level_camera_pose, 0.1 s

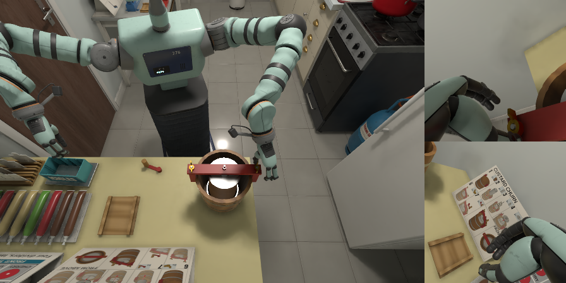R -455 516 307, 1 100 0, 42 0 -91, 17, tips 13 25 104, 18 54 105, 4 54 105. L 151 596 270, 0 100 0, -44 0 90, 50, tips 16 -7 105, 18 -69 105, 3 -69 105. Base. Camera 1608, -1 84 54, 100 2 0
R386629327501600500542500409017t500500500i500500500m500500500 L538649318500600500456500590050t500500500i500500500m500500500 B500500500

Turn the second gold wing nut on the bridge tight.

Ri500499500m500499500 L541649317500600500452500588051t494501499
